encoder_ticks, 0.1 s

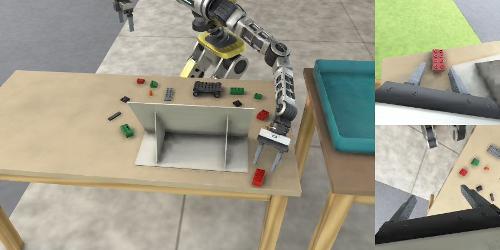R joints 98 37 -76 110 -77 105 -105, 384 -125 244, 0 0 -100, 0 100 0, 110. L joints 141 113 -141 52 -69 37 -46, 294 798 35, 68 32 -66, 43 -90 0, 56. Torso joints 302. Base. Camera 939 1375 948, -38 -65 -65, -85 52 -3
3158,2474,1185,3304,1166,3246,859,110,3651,3338,442,2637,1266,2463,1522,56,302,0,0,2048

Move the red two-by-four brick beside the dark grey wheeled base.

3158,2474,1186,3304,1167,3246,859,110,3800,3351,384,2572,1197,2498,1499,56,301,0,0,2048
